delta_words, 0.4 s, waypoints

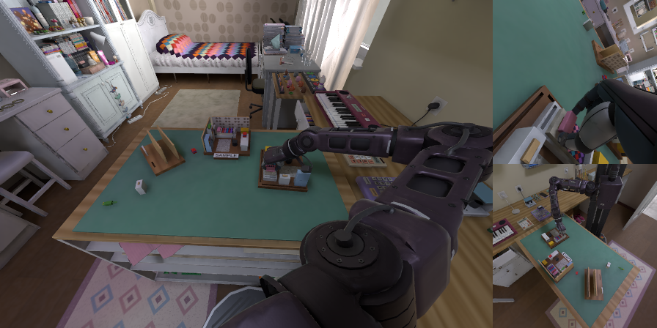R 92 463 422, 2 96 27, -100 0 8, 18, tips 13 18 104, 12 60 106, 6 37 56, -8 35 50, -18 34 45. Base. Head -38 46. Camera 532, 0 72 69, 100 0 0

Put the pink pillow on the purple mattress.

R down 5 tipaway 0 close 15t500505499i501495499m500500500r500500500l500500500 B500500500
